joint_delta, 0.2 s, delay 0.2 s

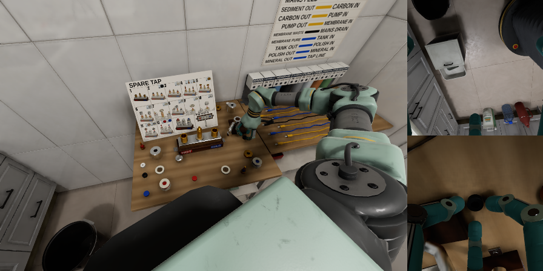R joints 62 73 -87 90 -120 76 69, 418 -507 31, 3 1 -100, -30 95 0, 30, tips 0 -23 147, 20 11 146, -20 11 146. L joints 113 77 -90 123 -123 134 -91, 344 384 338, 0 0 -100, 0 -100 0, 142, tips 0 82 147, 71 -41 147, -71 -41 147. Torso joints 402. Base. Head -32 50. Camera 90 -41 652, 54 -34 -77, -53 -85 0

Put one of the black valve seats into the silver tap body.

R481489500484503475505501t500500500i500500500m500500500 B500500500
